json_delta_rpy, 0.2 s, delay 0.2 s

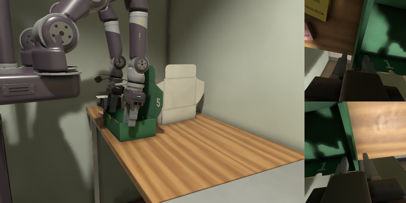R 309 -165 78, -17 3 -98, -13 -99 -1, 39. L 338 66 79, -18 2 -98, -14 -99 0, 40. Base. Camera -81 -868 323, 57 80 -20, 82 -58 1

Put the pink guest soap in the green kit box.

{"right": {"position": {"x": 13.7, "y": -16.8, "z": 34.8}, "rotation": {"roll": 2.0, "pitch": -3.7, "yaw": 12.6}}, "left": {"position": {"x": 6.6, "y": 31.4, "z": 6.9}, "rotation": {"roll": -0.3, "pitch": -0.7, "yaw": -15.4}, "grip": 0.54}}
